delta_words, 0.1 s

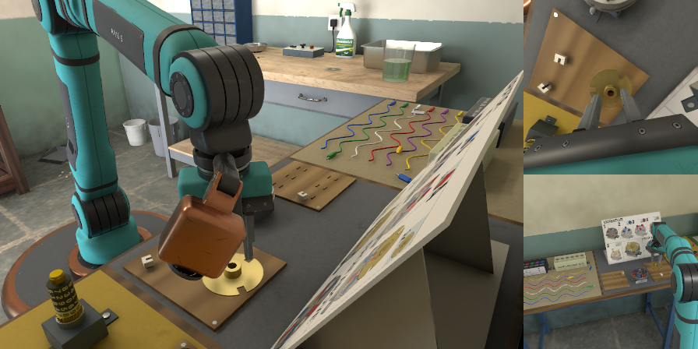R -51 325 414, 0 100 0, 99 0 14, 35. Camera 371, -1 45 89, 100 3 0

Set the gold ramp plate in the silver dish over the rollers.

R down 5 tipaway 0
